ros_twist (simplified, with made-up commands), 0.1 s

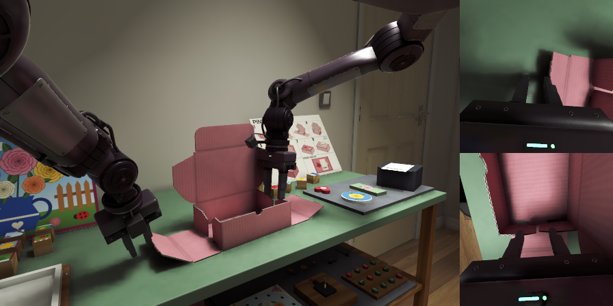R 487 -128 75, -4 11 -99, 100 6 -3, 46. L 477 249 33, 36 -23 -91, 7 -96 26, 27. Base. Camera -92 346 323, 85 -49 -17, -50 -86 -3

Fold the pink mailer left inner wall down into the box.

right_twist: {linear: {x: 0.001, y: -0.004, z: -0.001}, angular: {x: 0.00, y: 0.00, z: 0.00}}
right_gripper: {position: 0.048}
left_twist: {linear: {x: 0.003, y: -0.067, z: 0.142}, angular: {x: -0.22, y: -0.03, z: 0.06}}
left_gripper: {position: 0.047}
cmd_vel: {linear: {x: 0.000, y: 0.000}, angular: {z: -0.01}}
